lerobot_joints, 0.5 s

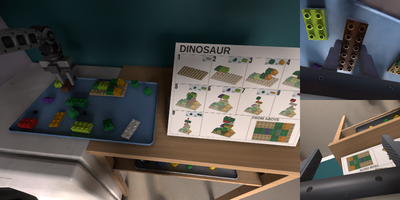R joints 12 125 5 134 -53 79 -142, 268 -302 233, 0 0 -100, 0 100 0, 110. L joints 93 57 -113 52 -75 75 8, 505 516 36, 0 0 -100, 27 -96 0, 30. Torso joints 409. Base. Head 15 46. Camera 118 21 433, 67 18 -72, 26 -97 0
{"right_j1.pos": 12.3, "right_j2.pos": 124.6, "right_j3.pos": 4.7, "right_j4.pos": 134.2, "right_j5.pos": -52.9, "right_j6.pos": 79.2, "right_j7.pos": -141.7, "right_grip.pos": 100, "left_j1.pos": 93.1, "left_j2.pos": 56.7, "left_j3.pos": -113.3, "left_j4.pos": 51.5, "left_j5.pos": -75.3, "left_j6.pos": 74.9, "left_j7.pos": 8.2, "left_grip.pos": 28, "t1.pos": 408.8, "forward.pos": 0.0, "left.pos": 0.0, "turn_left.pos": 0.0, "pan.pos": 14.9, "tilt.pos": 45.9}

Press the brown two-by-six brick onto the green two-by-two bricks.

{"right_j1.pos": 12.4, "right_j2.pos": 124.6, "right_j3.pos": 4.7, "right_j4.pos": 134.2, "right_j5.pos": -52.9, "right_j6.pos": 79.2, "right_j7.pos": -141.8, "right_grip.pos": 100, "left_j1.pos": 99.4, "left_j2.pos": 53.4, "left_j3.pos": -112.9, "left_j4.pos": 66.4, "left_j5.pos": -78.6, "left_j6.pos": 78.1, "left_j7.pos": 23.3, "left_grip.pos": 0, "t1.pos": 408.8, "forward.pos": 0.1, "left.pos": 0.0, "turn_left.pos": 0.0, "pan.pos": 14.9, "tilt.pos": 45.9}
